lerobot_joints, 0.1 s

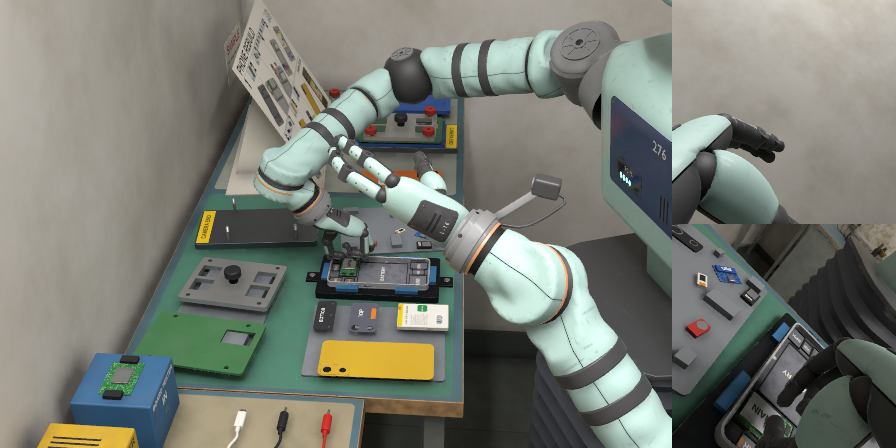R joints 64 58 -69 78 152 -125 -84, 430 -296 30, -3 -6 -100, -95 32 1, 4, tips 15 26 91, 15 49 92, 6 36 62. L joints 37 43 -3 127 59 -29 98, 482 127 452, 16 -97 17, -89 -22 -39, 81, tips 13 10 103, 18 -89 104, 3 -89 105. Torso joints 252. Base. Camera 684 901 872, -16 -83 -53, -98 22 -4
{"right_j1.pos": 64.1, "right_j2.pos": 57.8, "right_j3.pos": -68.8, "right_j4.pos": 78.4, "right_j5.pos": 151.9, "right_j6.pos": -124.8, "right_j7.pos": -83.8, "right_grip.pos": 5, "right_thumb_x.pos": 14.8, "right_thumb_y.pos": 26.1, "right_thumb_z.pos": 91.0, "right_index_x.pos": 15.1, "right_index_y.pos": 49.4, "right_index_z.pos": 92.2, "right_middle_x.pos": 5.5, "right_middle_y.pos": 36.2, "right_middle_z.pos": 62.4, "left_j1.pos": 36.6, "left_j2.pos": 42.9, "left_j3.pos": -3.2, "left_j4.pos": 126.5, "left_j5.pos": 58.9, "left_j6.pos": -29.0, "left_j7.pos": 97.9, "left_grip.pos": 100, "left_thumb_x.pos": 12.7, "left_thumb_y.pos": 10.3, "left_thumb_z.pos": 103.3, "left_index_x.pos": 17.8, "left_index_y.pos": -89.0, "left_index_z.pos": 104.3, "left_middle_x.pos": 3.4, "left_middle_y.pos": -89.5, "left_middle_z.pos": 105.3, "t1.pos": 251.7, "forward.pos": 0.0, "left.pos": 0.0, "turn_left.pos": 0.0}

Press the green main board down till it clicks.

{"right_j1.pos": 62.8, "right_j2.pos": 57.9, "right_j3.pos": -67.4, "right_j4.pos": 78.3, "right_j5.pos": 151.1, "right_j6.pos": -123.8, "right_j7.pos": -85.7, "right_grip.pos": 0, "right_thumb_x.pos": 14.8, "right_thumb_y.pos": 28.1, "right_thumb_z.pos": 90.0, "right_index_x.pos": 16.1, "right_index_y.pos": 43.4, "right_index_z.pos": 91.2, "right_middle_x.pos": 5.5, "right_middle_y.pos": 36.2, "right_middle_z.pos": 62.6, "left_j1.pos": 36.6, "left_j2.pos": 42.9, "left_j3.pos": -3.2, "left_j4.pos": 126.5, "left_j5.pos": 58.8, "left_j6.pos": -29.0, "left_j7.pos": 97.9, "left_grip.pos": 100, "left_thumb_x.pos": 12.7, "left_thumb_y.pos": 10.2, "left_thumb_z.pos": 103.3, "left_index_x.pos": 17.8, "left_index_y.pos": -89.0, "left_index_z.pos": 104.3, "left_middle_x.pos": 3.4, "left_middle_y.pos": -89.4, "left_middle_z.pos": 105.3, "t1.pos": 251.7, "forward.pos": -0.2, "left.pos": -0.1, "turn_left.pos": 0.0}
